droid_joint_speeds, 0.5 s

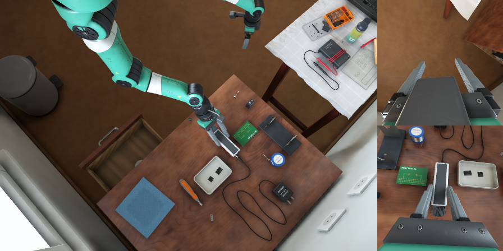R joints -24 -1 75 -30 -44 -130, 373 -127 764, 62 -11 -78, -17 -99 0, 37. L joints 40 12 38 0 -50 -14, 193 362 643, 0 0 -100, 44 -90 0, 80. Torso joints 358. Base. Camera 441 -443 2016, -16 22 -96, 82 57 0

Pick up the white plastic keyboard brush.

[0.02, -0.04, 0.06, -0.08, 0.10, 0.00, 0.66, 0.00, 0.00, 0.00, 0.00, 0.00, 0.00, 0.00, 0.000, 0.000, 0.000, 0.000]
